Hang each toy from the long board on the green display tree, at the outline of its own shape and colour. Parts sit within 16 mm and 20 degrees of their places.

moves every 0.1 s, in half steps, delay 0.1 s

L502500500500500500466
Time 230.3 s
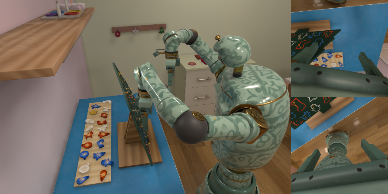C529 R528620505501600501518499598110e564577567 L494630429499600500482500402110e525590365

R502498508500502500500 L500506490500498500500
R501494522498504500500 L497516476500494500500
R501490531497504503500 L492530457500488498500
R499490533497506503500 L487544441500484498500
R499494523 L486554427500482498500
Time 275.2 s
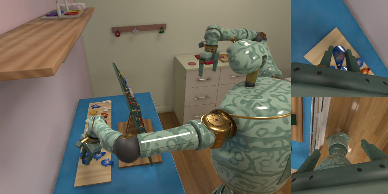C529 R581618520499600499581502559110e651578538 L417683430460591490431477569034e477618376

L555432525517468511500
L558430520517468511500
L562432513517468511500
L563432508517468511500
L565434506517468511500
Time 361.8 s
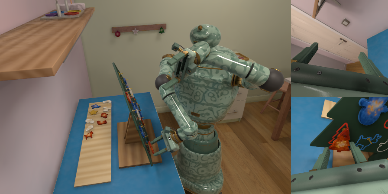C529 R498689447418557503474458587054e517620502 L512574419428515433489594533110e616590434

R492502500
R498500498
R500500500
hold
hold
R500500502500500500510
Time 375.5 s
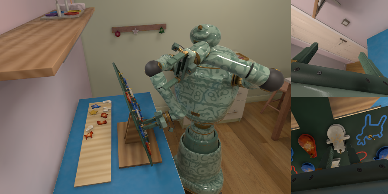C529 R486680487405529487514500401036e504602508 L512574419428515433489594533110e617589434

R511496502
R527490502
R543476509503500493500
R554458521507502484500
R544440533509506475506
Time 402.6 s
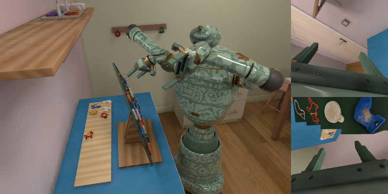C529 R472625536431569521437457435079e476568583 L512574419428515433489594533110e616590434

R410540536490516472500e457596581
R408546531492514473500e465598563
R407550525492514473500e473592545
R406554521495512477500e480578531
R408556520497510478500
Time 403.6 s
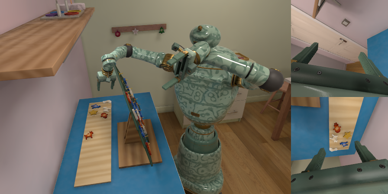C529 R424652549476595521411487456079e462604606 L512573419428515433489594533110e616590434

R425568541497508486500
R431570548495508489500
R439572557493506489500
R444572564493506489500
R452572570494506491500
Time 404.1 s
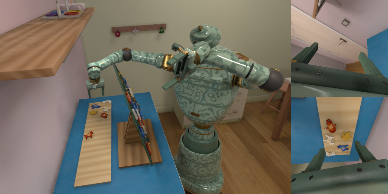C529 R406671560490598518408498462079e460611604 L512574419428515433489594533110e616590434

R459570575492506493500
R464570578489506496500
R471570580487506497500
R476570577487506497500
R481564570487506497500
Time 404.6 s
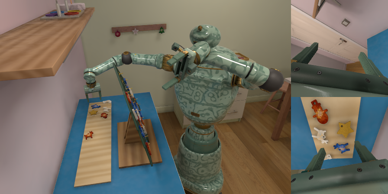C529 R396690579498600509406501467079e461618605 L512573419428515433489594533110e616590434

R486554556487504497500
R493544541489502498500
R495528524492502500500
hold
R500500502
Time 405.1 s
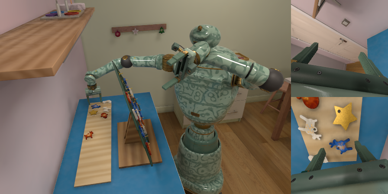C529 R392702590501600499405500470079e460624604 L512573419428515433489594533110e616590434

hold
R500500502
hold
hold
R502524498
R503546497
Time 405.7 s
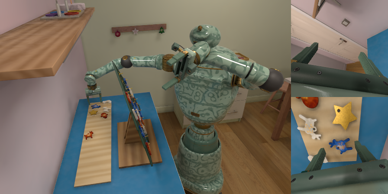C529 R392702590500600499405500470079e460624604 L512574419428515433489594533110e616590434

R502546498
R500532500
R500518500
R500506502502500502460
R500502500502500502460
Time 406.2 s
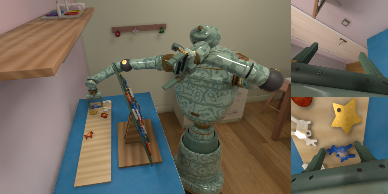C529 R393712590501600499404500470079e459629599 L512573419428515433489594533110e616590434

R500502500500500500460
R502502500500500500490
R502502500500500500490
R500502500500498500490
hold
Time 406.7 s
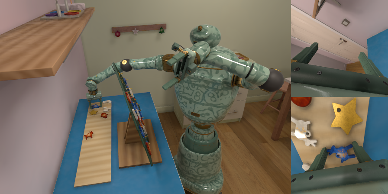C529 R393713590500600500404500471067e459629599 L512573419428515433489594533110e616590434

R500502500500500500500
hold
hold
R502486502
R502468500500498500500
R508442488506490499500
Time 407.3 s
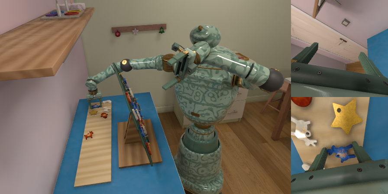C529 R393712590500600500405500470067e459629600 L512574419428515433489594533110e616590434

R516424472511482495500
R525420454515476495500
R533430444516472497500
R537432436516472497500
R544430433513474495500
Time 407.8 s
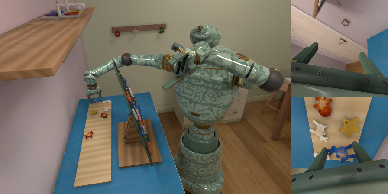C529 R397693581501600510411505454067e461620605 L512574419428515432489594533110e616590434

R551428433511474495500
R554428439510474498500
R559430444508474498500
R566430448508474498500
R572430455508474498500
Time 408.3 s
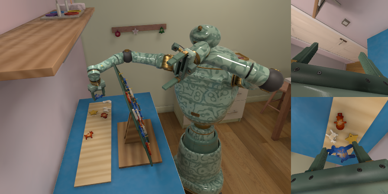C529 R411674565498598520425512435067e461614607 L512573419428515432489594533110e616590434

R578432462508474498500
R584434473508474498500
R587436479506474499500
R589438484506472499500
R592440490508472500500
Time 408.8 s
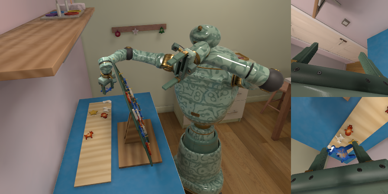C529 R432656556491596526443516419067e463610609 L512574419428515432489594533110e616590434

R595442493509472502500
R595446493509472502500
R597448493509470504500e507452492
R598452490509468504500e507444484
R595458487511466506500
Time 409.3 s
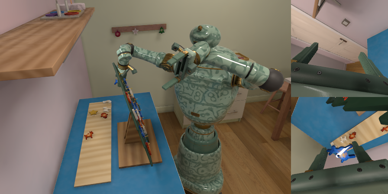C529 R456641554480594529466521408067e464603610 L512573419428515432489594533110e616590434

R590466482514466507500
R580476474514466507500
R570486466514466507500
R558496456514466509500e506446408
R550506448517466511500e512446397
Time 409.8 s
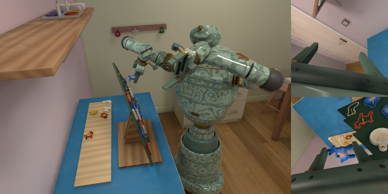C529 R479633548462587531493530405067e465588595 L512574419428515432489594533110e616590434

R542514441517468511500e518454389
R537522435515468511500e522468385
R530530430515468513500
R527536426517468513500
R526544423517468513500
